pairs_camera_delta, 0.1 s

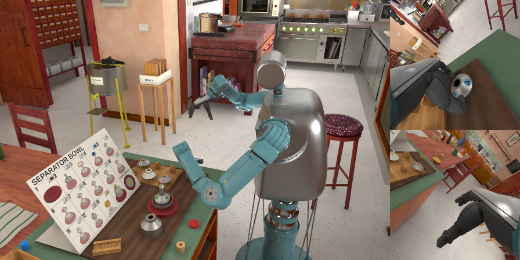R 32 -72 1724, 1 90 44, -96 -11 26, 96, tips 15 -12 123, 21 106 124, 4 106 125. L -26 222 1559, 2 90 43, -12 43 -89, 36, tips 15 -12 113, 15 -82 114, 6 -44 74. Base. Camera 1697, -1 -90 -44

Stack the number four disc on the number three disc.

L: position x=+0 y=+6 z=+3 rotation rx=+0.0 ry=-0.1 rz=+0.0 grip=+1 thumb thumb_x=+0 thumb_y=+1 thumb_z=+0 index index_x=+0 index_y=+0 index_z=+0 middle middle_x=+0 middle_y=+0 middle_z=+0 | base forward=+0 left=+0 turn_left=+0.0
